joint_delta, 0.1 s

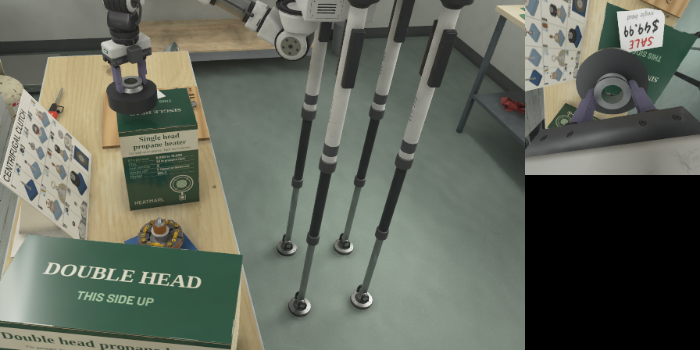R joints 23 113 -83 89 -67 97 123, 711 228 388, 0 0 -100, -80 -60 0, 58. Torso joints 678. Base. Camera 556 1378 1035, -14 -76 -64, -99 13 6

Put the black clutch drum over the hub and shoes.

R423510481464506497548488 B500500500
